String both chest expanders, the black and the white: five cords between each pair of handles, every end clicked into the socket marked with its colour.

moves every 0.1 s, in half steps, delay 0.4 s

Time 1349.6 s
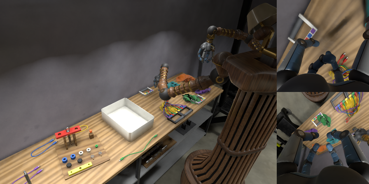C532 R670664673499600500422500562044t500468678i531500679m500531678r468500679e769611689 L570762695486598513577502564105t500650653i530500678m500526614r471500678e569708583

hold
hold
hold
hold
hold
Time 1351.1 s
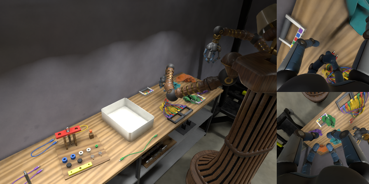C532 R681664674500600500422500562044t500468678i531500679m500531678r468500679e783611688 L581762692487598513580503559105t500650653i530500678m500526614r471500678e583708581

R504470556 L512480448492540497500
R504470556 L510478448492540497500
R504472554e489488496 L510480448492540497500
R504472552 L512480448492540497500
R504476540 L512480448492540497500e480476475
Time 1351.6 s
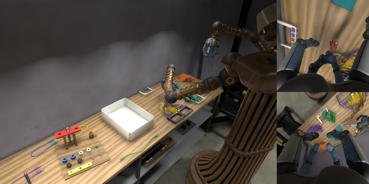C532 R681657688500600499421500562044t500468678i531500679m500531678r468500679e784610687 L584758679492599511596505528105t500650653i530500678m500526614r471500678e578706570

R504484526 L513480450492540497500
R506492511 L511480450492540499500e476466475
L513482450492540499500e466444475
R504498499 L517482451492540497500e468446476
L521484452493540497500e481466479
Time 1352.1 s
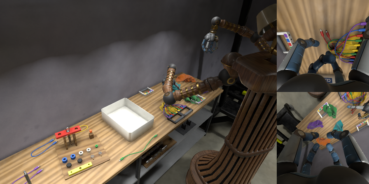C532 R681650702499600499422500562044t500468678i531500679m500531678r468500679e782607687 L587753665497600507599504488105t500650653i530500678m500526614r471500678e573702560

L528486457494540499500
L533490461496540499500
L539494464496540499500
L545498465498538498500
L550500468498538500500
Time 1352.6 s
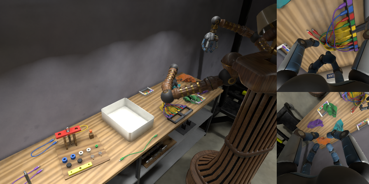C532 R681649703499600500422500562044t500468678i531500679m500531678r468500679e781607686 L592749651499600502587502451105t500650653i530500678m500526614r471500678e566692550

L552500470498540500500e494488501
L552500470498540498500e494486501
L552500470500540498500e496490501
L554502470500540500500
L554502468498540500500
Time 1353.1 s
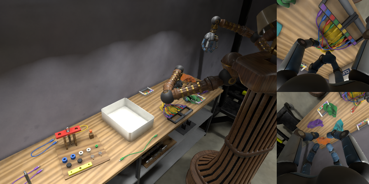C532 R681649703499600500422500562044t500468678i531500679m500531678r468500679e781607686 L603748642499600500562501422105t500650653i530500678m500526614r471500678e565690546

R504498497 L552500468498540498500
L552500470500540498500
L554500470500540500500
L554502470498540500500
L555502474498540500500
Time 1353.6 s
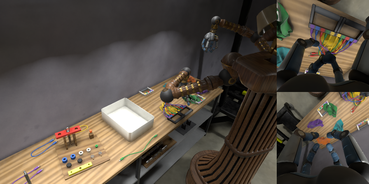C532 R681649703500600500422500562044t500468678i531500679m500531678r468500679e781607686 L618749634499600500527500404105t500650653i530500678m500526614r471500678e564687545

L557502477500540500500
L567504486500538500500
L575508499500538502500e507500578
L582512518503534506500
L588512533505528507500
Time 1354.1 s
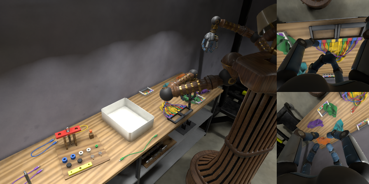C532 R681649703500600500422500562044t500468678i531500679m500531678r468500679e781607686 L632750626499600500488500401105t500650653i530500678m500526614r471500678e563685548

L589512541505526507500r499500501
L589514543505526507500
L587514542505524507500
L589514541505524507500
L589514541505526509500e567506609
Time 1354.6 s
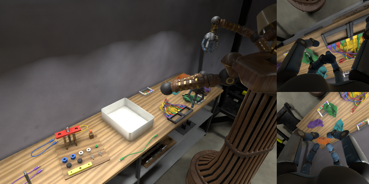C532 R681649703500600500422500562044t500468678i531500679m500531678r468500679e781607686 L653753631495600504457501410105t500650653i530500678m500526614r471500678e567687571

L587514544507526507500e572500601
L580516551507522507500e569500587
L569518558505518505500
L553520571504512501500
L538524581502506500500
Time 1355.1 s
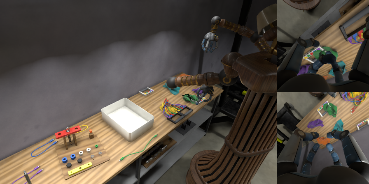C532 R681649703500600500422500562044t500468678i531500679m500531678r468500679e781607686 L677757643488599509436500423105t500650653i530500678m500526614r470500679e584691604

L524524583502502500500
L518522578e528494526
L510516557
L507508535
L502502514
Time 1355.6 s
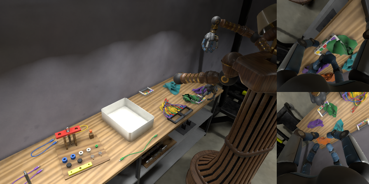C532 R682649703499600500422500562044t500468678i531500679m500531678r468500679e781607686 L693763663485598513427498432105t500650653i530500678m500526614r470500679e602691624

hold
L498498498
hold
hold
hold
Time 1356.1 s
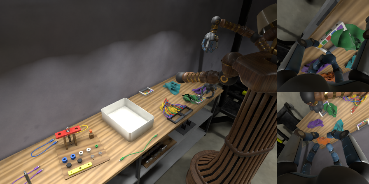C532 R682649703499600500422500562044t500468678i531500679m500531678r468500679e781606686 L695767674486598514427499431105t500650653i530500678m500526614r470500679e608691629

hold
hold
hold
R504498497
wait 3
L498508500
L494518501
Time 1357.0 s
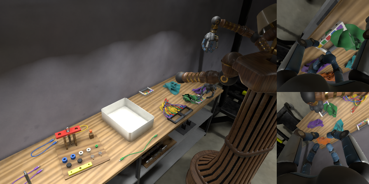C532 R682649703499600500422500562044t500468678i531500679m500531678r468500679e781607686 L695767674486598514427499431105t500650653i530500678m500526614r470500679e608691628

L492522503
L492524503500498500500
L494526503
L496524501
L498520500502500500500
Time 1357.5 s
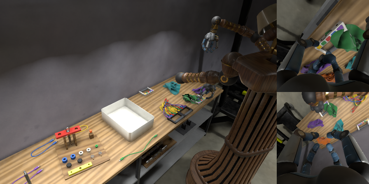C532 R682649703499600500422500562044t500468678i531500679m500531678r468500679e782607686 L694770675486598514427499431105t500650653i530500678m500526614r470500679e607692628

L498518498
L500518498
L502518498
L502514498e502502502
L500510498
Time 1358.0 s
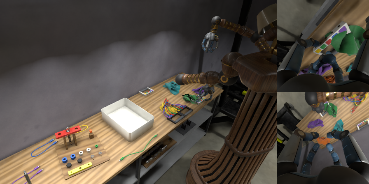C532 R682649703499600500422500562044t500468678i531500679m500531678r468500679e782607686 L693776676486598514428500431105t500650653i530500678m500526614r470500679e608695626

hold
hold
Li500500501
Li501500502
hold
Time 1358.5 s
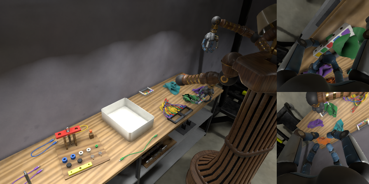C532 R682649703499600500422500562044t500468678i531500679m500531678r468500679e782607686 L693781675486598514428500431105t500650653i529500678m500526614r470500679e608696625

L503500492
L506500485i502500502
L507500481i504500501
L507500479500500498500i506501501
L507502477498500498500i508501501
L506502475i509501500r501501499
L506500475i508501501
L507500477498500498500r502502498
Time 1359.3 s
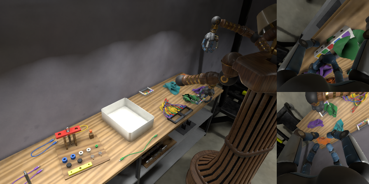C532 R682649703499600500422500562044t500468678i531500679m500531678r468500679e782607686 L694780673486598514428500431105t500650653i528500679m500526614r470500679e608697625

L497502480497500496500i500500501
L487500484495500497500i495500500
L486500486495500497500i494499500r500500501e482494490
L488500490i495499499r499499502
L491500495498500498500r498498503
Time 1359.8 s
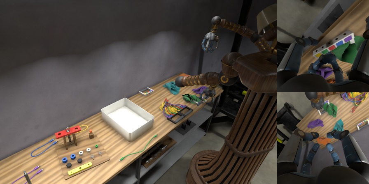C532 R682649703499600500422500562044t500468678i531500679m500531678r468500679e782607686 L695781667488598513428500431105t500650653i536501679m500526614r470500678e607699623

Lr499499501
Li499500500r500500499
hold
L502498498
hold
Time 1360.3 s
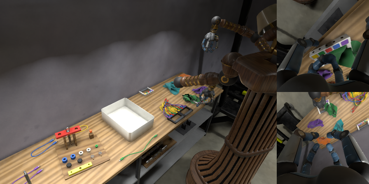C532 R682649703499600500422500562044t500468678i531500679m500531678r468500679e782607686 L692781664490599510428500431105t500650653i531500679m500526614r470500680e603698620

hold
Li492500500r508500500
Li488500497r513500496
Li483500492r516500492
Li483500491r517500491
Lr516500490
Lr516500490
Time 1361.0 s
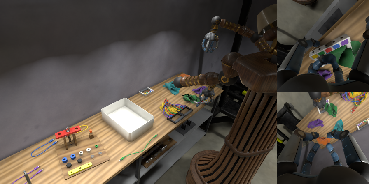C532 R682649703499600500422500562044t500468678i531500679m500531678r468500679e782607686 L692781664491599510428500431105t500650653i527500679m500526614r473500679e603698620

Li487501493
hold
Li486502493r515498491
hold
hold
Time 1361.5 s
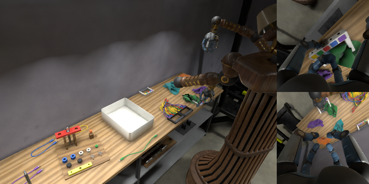C532 R682649703499600500422500562044t500468678i531500679m500531678r468500679e782607686 L692781664491599510428500431105t500650653i521499677m500526614r482501674e603698619

Li507500499r492500500
Li508500500
Li508500500
Li508500501r492500499
Li501501501r494500503
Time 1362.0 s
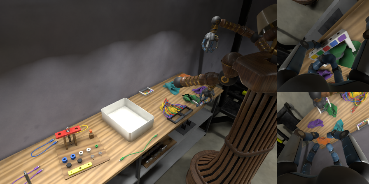C532 R682649703499600500422500562044t500468678i531500679m500531678r468500679e782607686 L692781664491599510428500431105t500650653i522499677m500526614r483501674e603698619

Li498501501r498499503
Li496501501r503499502
Li497500501r503499502
Lr501500502
hold
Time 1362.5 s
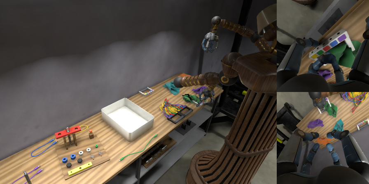C532 R682649703499600500422500562044t500468678i531500679m500531678r468500679e782607686 L692781664491599510428500431105t500650653i531499678m500526614r471501675e603698619

hold
L495498493500502500500
L490500487500506500500
L488500486500508502500
L488498486500506502500
L493498491
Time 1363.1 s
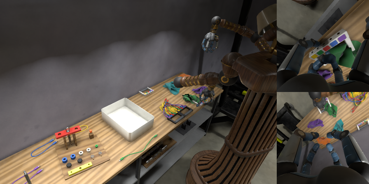C532 R682649703499600500422500562044t500468678i531500679m500531678r468500679e782607686 L692781664491599510428500431105t500650653i527500679m500526614r473500678e602698619

hold
hold
Li492500500r508500500
Li485500493r515500493
Li483500491r517500491
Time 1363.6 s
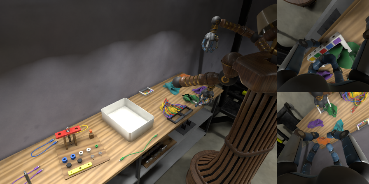C532 R682649703499600500422500562044t500468678i531500679m500531678r468500679e782607686 L689781661490599510425500434105t500650653i527500679m500526614r473500678e600697618

Li483501491r516500491
L498498500500500500500r516500490
hold
hold
hold
Li483500492r512500492
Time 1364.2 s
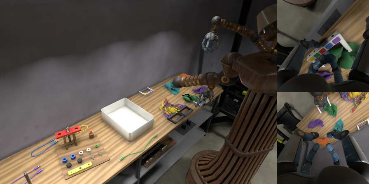C532 R682649703499600500422500562044t500468678i531500679m500531678r468500679e782607686 L690781661491599510425499434105t500650653i523500678m500526614r483500674e600697618

hold
hold
L495496491i483500491r511500493
L489490479
L485486468
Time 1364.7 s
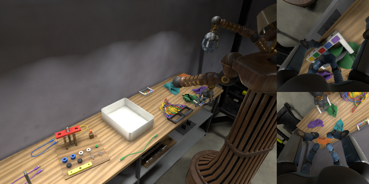C532 R682649703499600500422500562044t500468678i531500679m500531678r468500679e781607686 L689781661491599510425499434105t500650653i524500678m500526614r486500673e600697617

L480482461500498500500
L477478457
L475476457
L475478457
L473476455
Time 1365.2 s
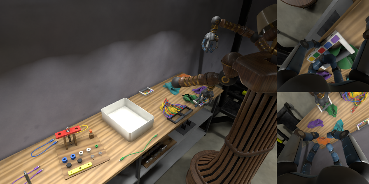C532 R682649703499600500422500562044t500468678i531500679m500531678r468500679e782607686 L687779656491599510425500434105t500650653i523499678m500526614r486500673e595697613

L469476456e466478473
L467478456
L461482457
L453484458
L449486459
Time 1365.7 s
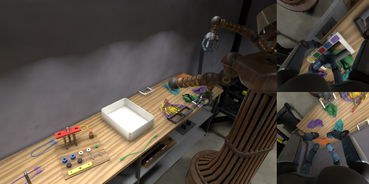C532 R682649703499600500422500562044t500468678i531500679m500531678r468500679e782607686 L680774646491599510425500434105t500650653i523499678m500526614r486501673e588695607

L450488461
L448488463
L444488466
L440486477498496500500
L435486483e463454443
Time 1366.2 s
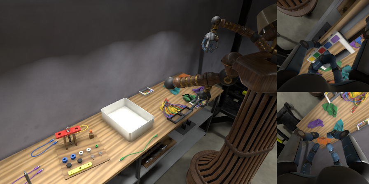C532 R682649703499600500422500562044t500468678i531500679m500531678r468500679e782607686 L668769634491599510425500434105t500650653i523499678m500526614r486501673e576688594

L436486489500496500500e465450442
L434486492500494502500
L429484496
L426482505500496502500
L423480511
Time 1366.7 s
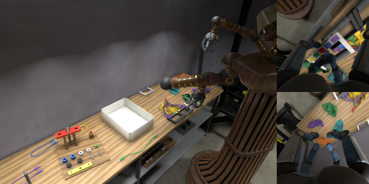C532 R682649703499600500422500562044t500468678i531500679m500531678r468500679e782607686 L651766627491599509426500433105t500650653i523499678m500526614r486501673e565678577

L422480518
L420478522500500500500
L420480522
L419482526
L419486528
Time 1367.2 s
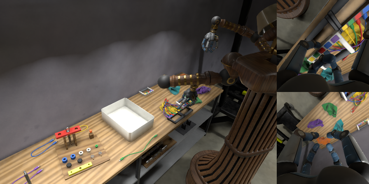C532 R682649703499600500422500562044t500468678i531500679m500531678r468500679e782607686 L631762627490599509429499430105t500650653i523499678m500526614r486501673e558665560

L422490534e497470490
L425494537e498478500
L425496539e499484504
L425498539
L425500539
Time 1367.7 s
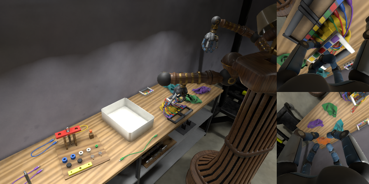C532 R682649703499600500422500562044t500468678i531500679m500531678r468500679e782607686 L608758634491599509429500430105t500650653i523499678m500526614r486501673e555653549

L427504539
L429512541
L431520541
L431524541e503514532
L431524541
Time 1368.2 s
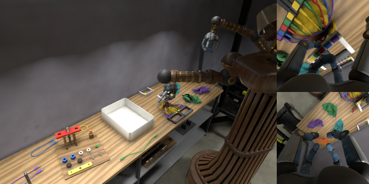C532 R682649703499600500422500562044t500468678i531500679m500531678r468500679e782607686 L586758645491599508429499430105t500650653i523499678m500526614r486501673e555649550

L435522538
L439520535
L455516525
L474510516
L489502508
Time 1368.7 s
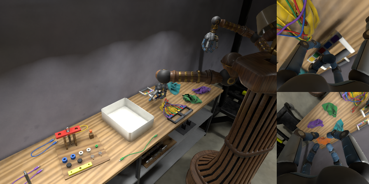C532 R682649703500600500422500562044t500468678i531500679m500531678r468500679e782607686 L565764657491599508429500430105t500650653i523499678m500526614r486501673e556652556

hold
hold
hold
hold
hold
